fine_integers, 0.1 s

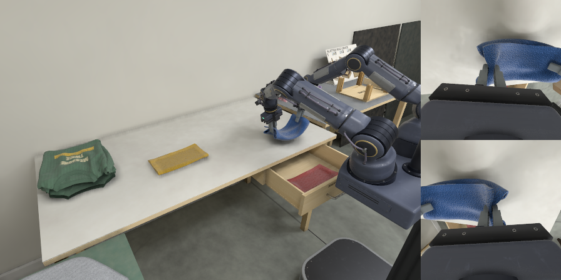R 605 -93 910, 0 24 -97, 1 -97 -24, 7. L 603 103 911, 0 -25 -97, 1 -97 25, 13. Base. Camera -299 1056 1589, 74 -45 -50, -54 -84 -3
60459,-9345,90999,-28942,-148,-5,745,60326,10257,91077,28849,111,58,1303,0,0,0

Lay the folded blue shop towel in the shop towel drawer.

60514,-9362,90953,-28934,-154,29,402,60366,10261,91022,28847,109,37,751,-3270,2082,17
